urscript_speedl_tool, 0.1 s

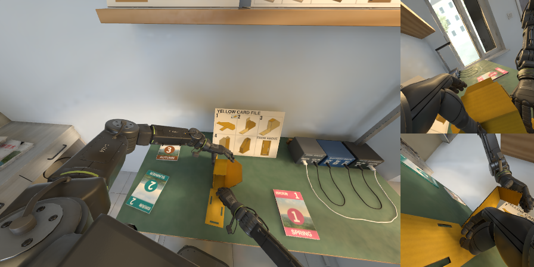R 98 717 268, -26 86 43, -43 -50 75, 5, tips 12 31 103, 18 48 105, 3 49 105, -10 49 102, -23 51 92. L 114 571 375, 35 89 -28, -93 36 -2, 81, tips 13 11 103, 17 -89 104, 3 -89 105, -11 -90 102, -24 -88 86. Base. Head 22 44. Camera 734, 0 70 71, 100 0 0

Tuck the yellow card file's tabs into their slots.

speedl(in_tool([-0.003, -0.002, -0.001, 0.00, 0.00, 0.00]), a=5) # right
rq_move(166) # right
set_thumb([0.000, 0.000, 0.000]) # right
set_index([0.000, 0.000, 0.000]) # right
set_middle([0.000, 0.000, 0.000]) # right
set_ring([0.000, 0.000, 0.000]) # right
set_little([0.000, 0.000, 0.000]) # right
speedl(in_tool([-0.005, -0.158, 0.081, -0.36, 0.05, 0.03]), a=5) # left
rq_move(0) # left
set_thumb([0.000, 0.000, 0.000]) # left
set_index([0.000, 0.000, 0.000]) # left
set_middle([0.000, 0.000, 0.000]) # left
set_ring([0.000, 0.000, 0.000]) # left
set_little([0.000, 0.000, 0.000]) # left
set_base([0.000, 0.000, 0.00])
set_head([0.00, 0.00])
